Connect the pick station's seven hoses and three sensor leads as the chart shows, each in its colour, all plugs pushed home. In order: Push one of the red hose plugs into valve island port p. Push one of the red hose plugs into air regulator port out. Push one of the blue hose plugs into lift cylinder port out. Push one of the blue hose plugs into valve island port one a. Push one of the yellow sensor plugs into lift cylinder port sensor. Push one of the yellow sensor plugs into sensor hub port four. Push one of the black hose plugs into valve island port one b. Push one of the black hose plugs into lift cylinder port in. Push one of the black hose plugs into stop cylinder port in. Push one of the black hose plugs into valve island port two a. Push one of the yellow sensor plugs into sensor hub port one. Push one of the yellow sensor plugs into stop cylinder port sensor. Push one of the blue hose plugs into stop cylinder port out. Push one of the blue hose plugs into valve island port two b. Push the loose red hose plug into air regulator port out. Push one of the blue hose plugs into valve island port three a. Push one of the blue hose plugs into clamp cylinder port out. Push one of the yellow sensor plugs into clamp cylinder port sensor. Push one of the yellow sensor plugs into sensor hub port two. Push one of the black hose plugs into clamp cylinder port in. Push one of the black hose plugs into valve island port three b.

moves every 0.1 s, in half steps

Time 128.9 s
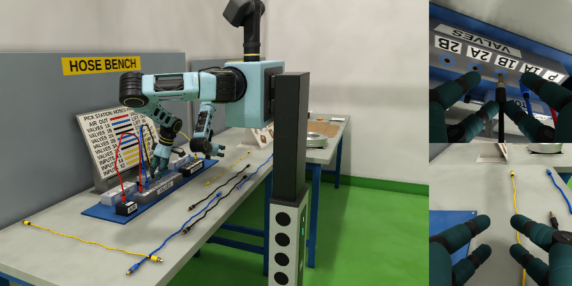C515 R503618658538539584591500458020t519482631i519518631m481518631r481482631e503543663 L438617580468595503490500401040t519529631i519472631m481491631r481510632e438525516

hold
hold
hold
R503498500 L497506500
L492514501
L490516500
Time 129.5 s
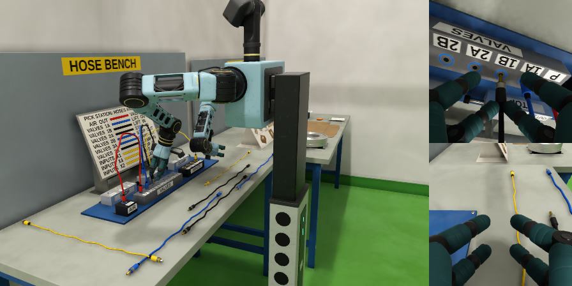C515 R503618658538539584591500458020t519482631i519518631m481518631r481482631e503543663 L437618580468595503490500401040t519529631i519472631m481491631r481510632e438525516

L493512499
L496506499
L497504500
L497504500
L497504500
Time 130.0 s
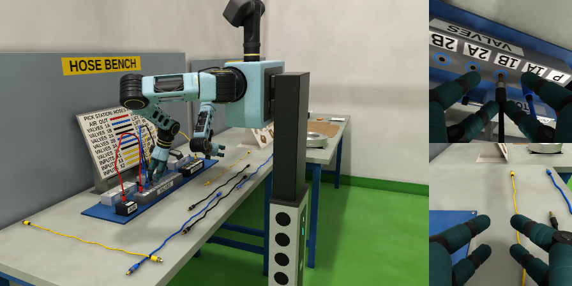C515 R503618658538539584591500458020t519482631i519518631m481518631r481482631e503543663 L436620580468595503490500401040t519529631i519472631m481491631r481510632e438526516

L500506500
hold
L503504500
hold
hold
L506502499
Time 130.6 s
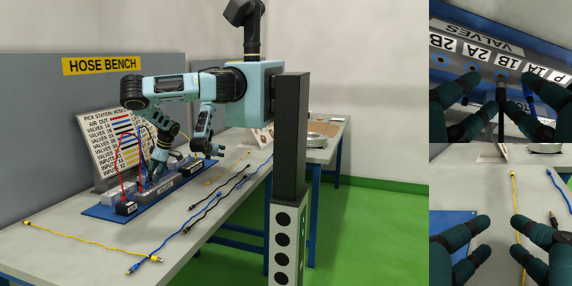C515 R503618658538539584591500458020t519482631i519518631m481518631r481482631e503543663 L436620580467594503490500401040t519529631i519472631m481491631r481510632e438527516

L511502499500498500500
L514502499
L514504499
L510508500
L507512501
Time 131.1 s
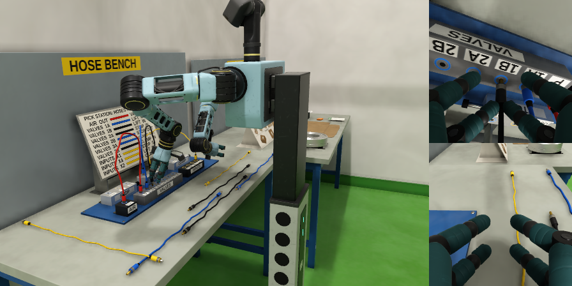C515 R503618658538539584591500458020t519482631i519518631m481518631r481482631e503543663 L438621580467594503491500400040t519529631i519472631m481491631r481510632e438527517

L506516499
L504520498
L501518498
L501520498
L501524498m500503498r500495498
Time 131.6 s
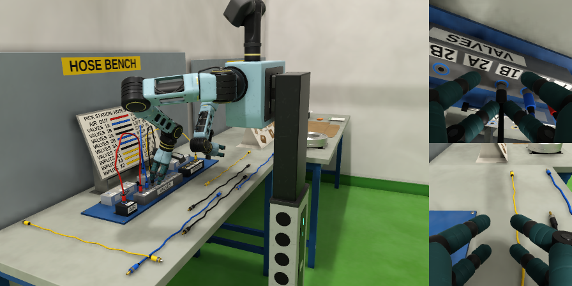C515 R503618658538539584591500458020t519482631i519518631m481518631r481482631e503543663 L438623580466594503490500400040t519529631i519472631m481492631r481510631e438529518

L501526498m500504498r500492497
L500528497m500506497r500488496
L501526498m500509496r500486495
Lm500512496r500487496
Lm500512497r500488497
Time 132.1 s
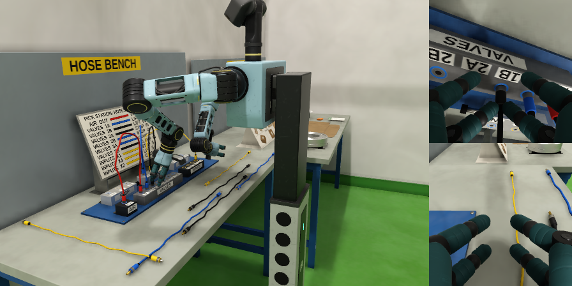C515 R503618658538539584591500458020t519482631i519518631m481518631r481482631e503543663 L438624580465594503491500400040t519529631i519472631m481491630r481510630e438530518

L501514498
L501506498e499492502
L500500497e500494500
L501498498e498490496
R501498498e495494496 L501498498m500504498r500493498
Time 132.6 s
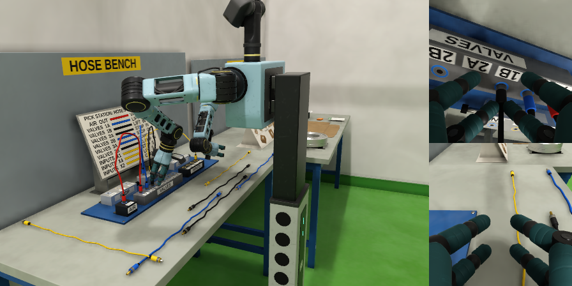C515 R503618658538539584591500458020t519482631i519518631m481518631r481482631e503544663 L438624580466594503490500400040t519529631i519472631m481491631r481511632e438529518

Lm500507497r500489496
Lm500509495r500486494
Lm500512494r500483492
Lm500514493r500483492
Lm500516492r500483492
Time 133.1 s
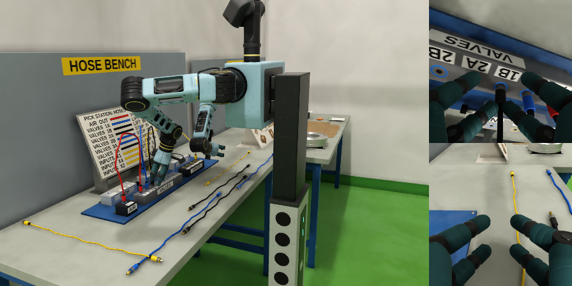C515 R503618658538539584591500458020t519482631i519518631m481518631r481482631e502543662 L438624580467594503490500400040t519529631i519472631m481490631r481510631e438528518

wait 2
Lt500494500i500506500m500499500r500499500
Lt500497499i500505499m500504498r500495498
L500500500t500487496i500520494m500519490r500480490
Lt500478491i500533485m500534479r500466478
Lt500479492i500531485m500535478r500464477
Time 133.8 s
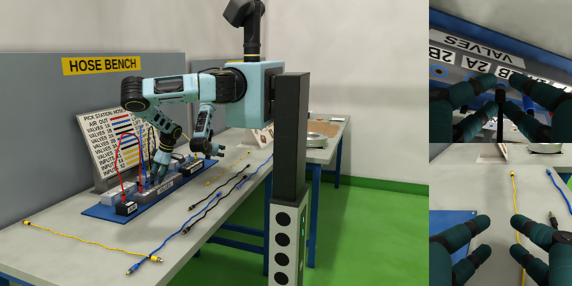C515 R503618658538539584591500458020t519482631i519518631m481518631r481482631e502543662 L438624580467594503490500400000t519511626i519495624m481491631r481509631e438528518

Lt500502503i500493504m500492500r500508500
L503496500t500509506m500488500r500512500
R502502501499500502500 L511482499500504497500m500487500r500513499
R503504503497500503500 L524464493499508494500m500491501r500510500
R503506505495502503500 L539442488497518487500m500499500r500502500
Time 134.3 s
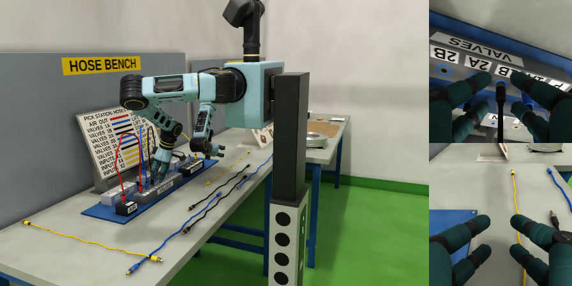C515 R503618658538540583591500458020t519482631i519518631m481518631r481482631e502543663 L440620580469595504488500401019t519518631i519483630m481479631r481521631e438527517

R506508505495502503500 L549432478494530479500m500502500r500498500
R505508504495500503500 L547434471492542472500
R505508504496500502500 L541448466488552467500
R503508503 L530464463485556465500
R503506503497500500500 L522476461482556465500
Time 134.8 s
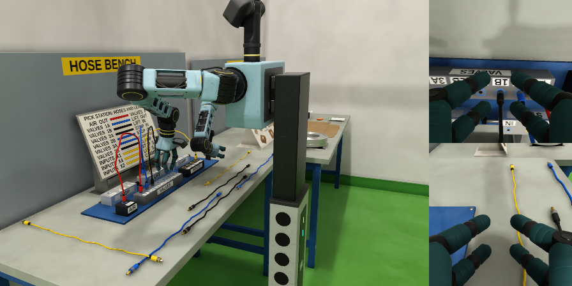C515 R503620659538543582591500458020t519482631i519518631m481518631r481482631e503543664 L449609573491600503455499411020t519518631i519482631m481482631r481518631e439519506

R503506503 L516486461480556468500
R503504503497498500500 L512492460477556468500
R504506501 L509498461474558471500e497496516
R504504501 L506502461472556472500
R504504501 L503506461469556475500
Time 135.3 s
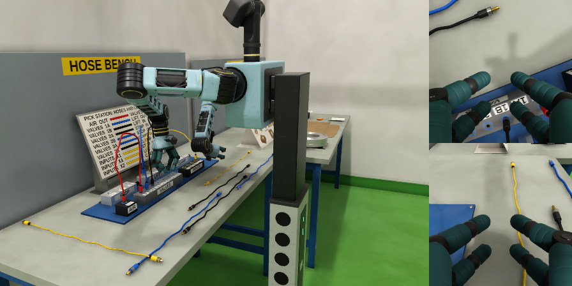C515 R503621660537544581591500458020t519482631i519518631m481518631r481482631e504543664 L451608564511598485422499437020t519518631i519482631m481482631r481518631e439517505

R502504501 L501508462467556478500
R503504500 L501512462464556481500
R503504500 L499514463464556484500
L499518463462554487500
R501502498501500498500 L499520463462554489500e496532559
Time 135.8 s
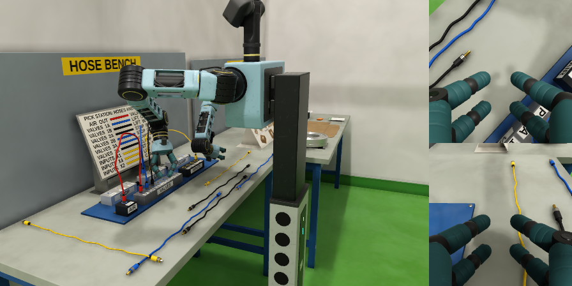C515 R503622660537544581591500458020t519482631i519518631m481518631r481482631e504543664 L450611555512588454403499474020t519518631i519482631m481482631r481518631e438520515

R501502498503500500500 L498522465459554493500
R501502498 L497524466458554497500
R501502498 L497526466456552500500
R501502498503500500500 L498528467456552503500
R500502497 L498530467455552507500
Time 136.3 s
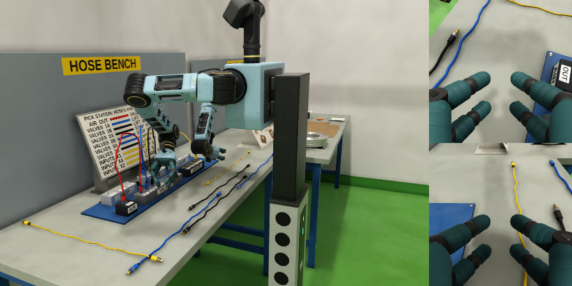C515 R503623659538543582591500458020t519482631i519518631m481518631r481482631e503545664 L449616547490569428401500514020t519518631i519482631m481482631r481518631e438527530

R501500496504500498500 L499532470456550510500
R499500494504500498500 L499534473457544511500
R499500494506500499500 L499532476460538514500
L500528482469530513500
R501500496503500500500 L500522487477524512500
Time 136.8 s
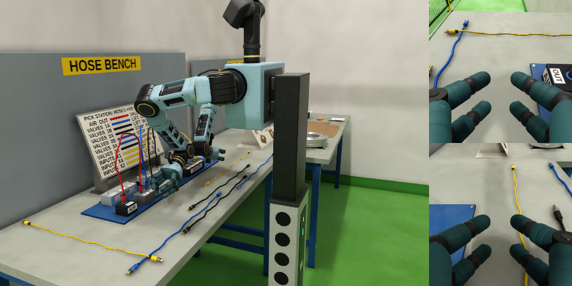C515 R503623659538540583591501458020t519482631i519518631m481518631r481482631e503546662 L447622542462544418409500542020t519518631i519482631m481482631r481518631e443537545

L501512493486514507500
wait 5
L501500498
hold
hold
L503500497 B497501500
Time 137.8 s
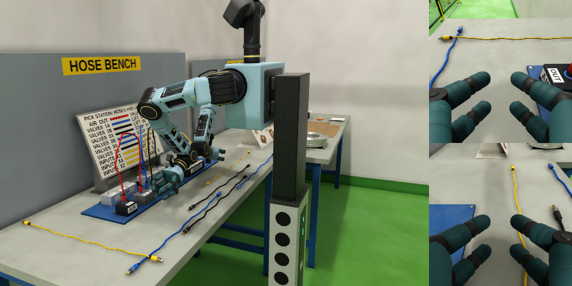C515 R503623658538540584591500458020t519482631i519518631m481518631r481482631e502546661 L447623541458539418411500546020t519518631i519482631m481482631r481518631e445540548

B487506500
B473512500
B460518499
B451523499
L506498492 B445526499
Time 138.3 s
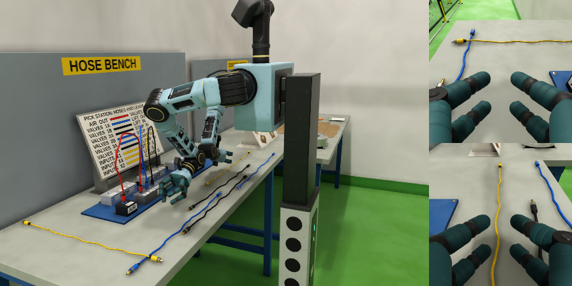C515 R514623646538540583591500458020t519482631i519518631m481518631r481482631e513546649 L458623529457539418411500546020t519518631i519482631m481482631r481518631e456540535

B444526499
B448523499
B457520500
B468515500
B482509500
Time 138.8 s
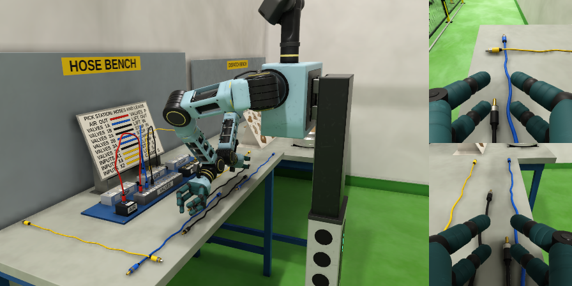C515 R531623625538539584591501458020t519482631i519518631m481518631r481482631e530547628 L475623507457539419411500546020t519518631i519482631m481482631r481518631e473541515

hold
R498502506
hold
hold
hold
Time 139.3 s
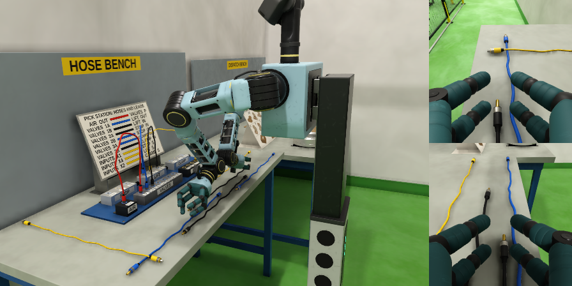C515 R531623625538540583591500458020t519482631i519518631m481518631r481482631e531546627 L475623507457539418411500546020t519518631i519482631m481482631r481518631e474541513

hold
hold
hold
hold
hold
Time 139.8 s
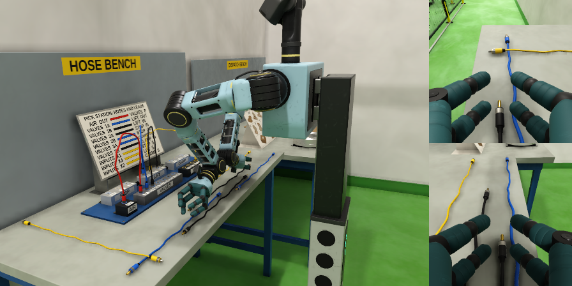C515 R531623624538540583591500458020t519482631i519518631m481518631r481482631e531546627 L475623507457539419411500546020t519518631i519482631m481482631r481518631e474541513

hold
R505502509 L504502498
R508506522 L503508500500498500500
R514514537 L504514501
R517518545 L505518504500498500500
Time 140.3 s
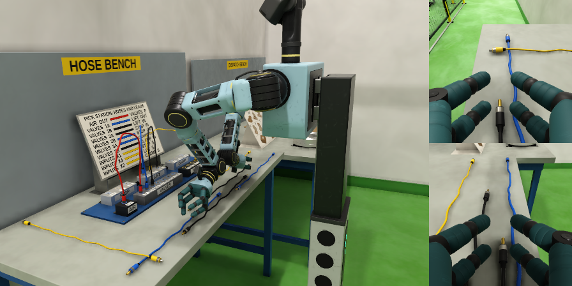C515 R532624627538540583591500458020t519482631i519518631m481518631r481482631e532546629 L476624507458539418411500546020t519518631i519482631m481482631r481518631e474542514

R518522551 L507522504500498500500
R518526551 L506526502
R516532547501500498500 L507532501500498500500
R515538541 L504538501502498501500
R511538530 L503540500502498501500
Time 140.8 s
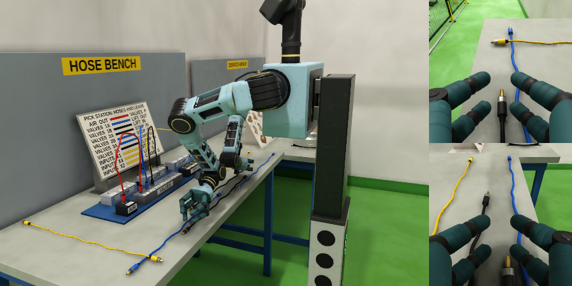C515 R536631638539539584591500458020t519482631i519518631m481518631r481482631e536548632 L477631508459539417410500544020t519518631i519482631m481482631r481518631e476547515

R508538519 L503538500
R505530509 L503530500
R503524503 L501524498
L501514498
hold
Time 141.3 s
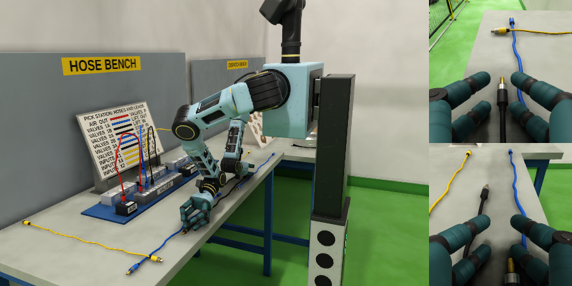C515 R537637641539538584591500458020t519482631i519518631m481518631r481482631e537552631 L477637508460539417410500544020t519518631i519482631m481482631r481518631e479552516

hold
hold
R504500495
R508498491
R508498484r500501500
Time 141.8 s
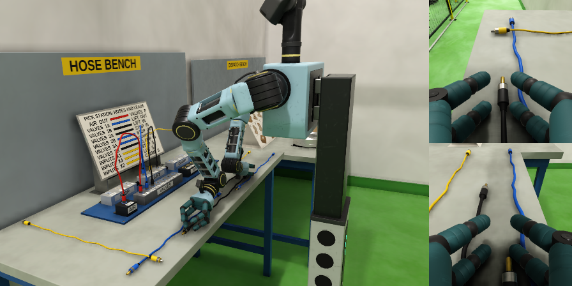C515 R537637640539539584591500458020t519482631i519518631m481517631r481481631e537552631 L477637508459539417410500544020t519518631i519482631m481482631r481518631e479552516

R508498478 Lr500499500
R501498470m500501500 Lm500499501r500499501
R494498466
R488498464
R486498463m500501500
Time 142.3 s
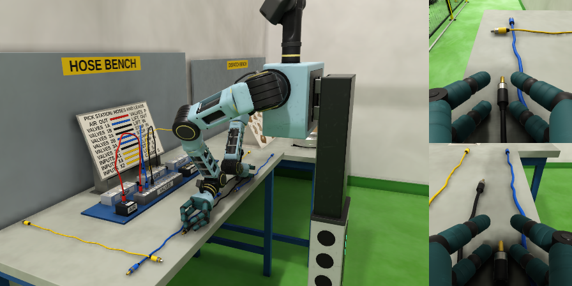C515 R537637634539539584591500458020t519482631i519518631m481518631r481482631e536554629 L477637508459539417410500544020t519518631i519482631m481482631r481518632e479552516

R485498462
R485500465
R487502469
R489504475
R494502485m500499500 Lm500499500
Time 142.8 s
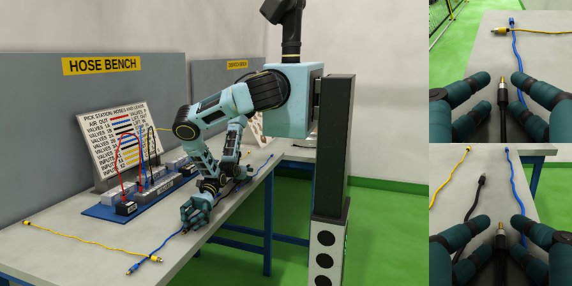C515 R534637627539538584591500458020t519482631i519518631m481519631r481482631e534556624 L477637508459539417410500544020t519518631i519482631m481482631r481518632e479552516

hold
Rr500499500 Lr500500499
R500502497
hold
Rt500505500i500495500m500495500r500504500 Lt500495500i500504500m500505500r500495500
Re495494496 L501500498
R500500500t500505500i500495500m500495500
Rt500504500i500495500m500494500r500505500 Lt500496500i500504500m500506500r500495500
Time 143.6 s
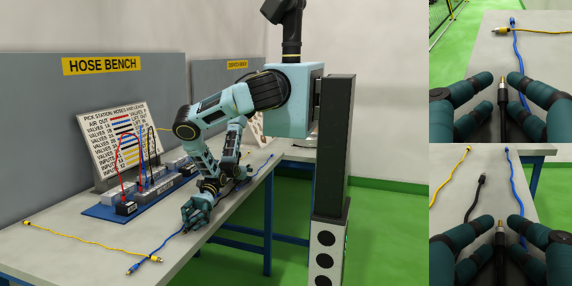C515 R533637627539539584591500458011t519487631i519514631m481517632r481484631e533556623 L477637508460539417410500544012t519513631i519485631m481485631r481515631e479552516

Rm500494499r500505500 Li500504500r500496500
Rt500503499i500495498m500493498r500505499 Lt500498499i500503499m500505498r500496498
Rt500509496i500486494m500485493r500513494 Lt500491496i500514495m500517493r500485494
Rt500501500i500500501m500497499r500502500 Lt500485493i500522489m500525487r500477488
Rt500498501i500503502 Lm500523488
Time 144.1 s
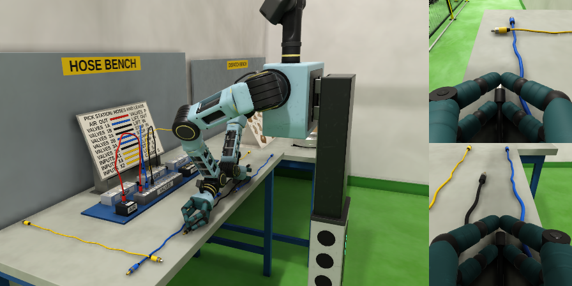C515 R533637627539539584591500458000t519493630i519506629m481510630r481490630e533555623 L477637508460539417410500544000t519506629i519494628m481489630r481509630e479552516

Ri500505502m500500501 Lt500491496i500514492m500521489r500481490
Rr500501501 Lt500505503i500495503m500500501r500502502
Lr500503502
Rm500498500
hold
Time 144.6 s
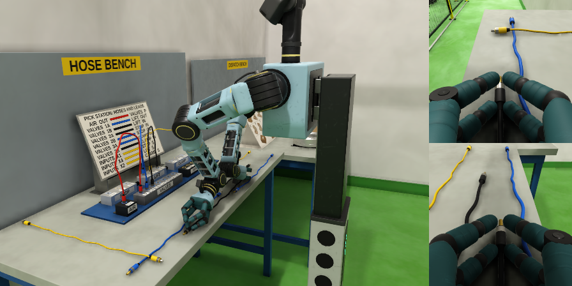C515 R533637627539539584591500458005t519490631i519511631m481511631r481489632e533555623 L477637508460539417410500544003t519510631i519491631m481489631r481511631e479552516

hold
Lt500518500i500490500m500508498r500492498
Lm500512496r500488496
Rr500501499 Li500490499m500515494r500485494
Li500489500m500516493r500484493
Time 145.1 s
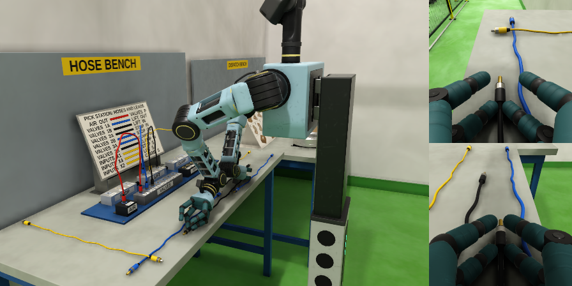C515 R533637627539539584591500458005t519490631i519511631m481511632r481489632e533555623 L477637508460539417410500544030t519527631i519481631m481490632r481510632e479552516

Rm500497499 Li500490500m500517492r500483492
hold
hold
hold
hold
Rt500482500i500510500m500492498r500508498
